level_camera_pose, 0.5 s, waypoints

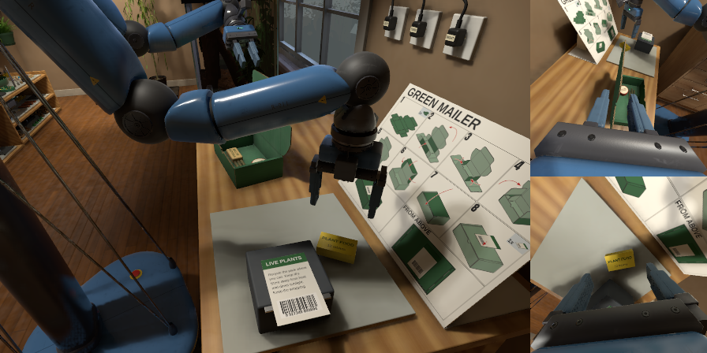R 134 347 419, 0 100 0, 92 0 -39, 94. L -52 206 923, 31 57 -76, -92 -2 -39, 34. Base. Camera 1239, -2 56 83, 100 3 0
R533587355500600500592500461094 L487551481531557424408498461034 B500500500

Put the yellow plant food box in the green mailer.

R534613355500600500593500462094
